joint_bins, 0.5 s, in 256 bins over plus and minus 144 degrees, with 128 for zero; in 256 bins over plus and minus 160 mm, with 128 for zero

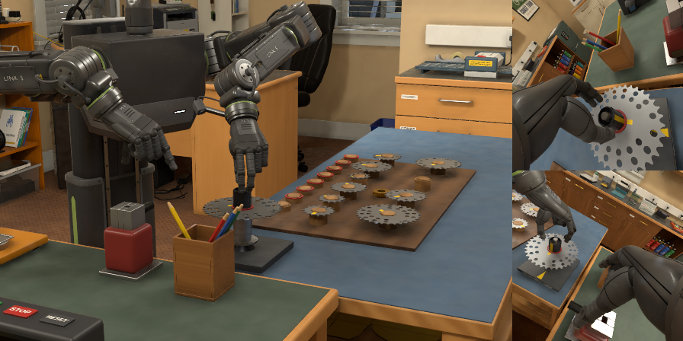R joints 123 76 -116 105 112 -55 7, 501 -298 208, -11 28 -95, 92 39 0, 59, tips 12 -11 103, 13 86 105, 5 37 62, -8 34 55, -18 32 50. L joints 110 3 -112 85 79 -49 62, 548 -124 147, 0 0 -100, -87 50 0, 46, tips 13 -10 105, 20 -68 106, 5 -68 105, -8 -34 55, -18 -33 49. Torso joints 706. Base. Camera 1635 -1079 557, -71 65 -26, 67 74 -1

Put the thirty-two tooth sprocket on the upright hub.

128 128 128 128 128 128 128 188 128 128 128 128 128 128 128 128 128 128 128 128 128 128 128 129 128 129 128 129 127 127 168 128 128 128 128 128 128 128 128 128 128 128 128 129 128 129 128 128 128 128
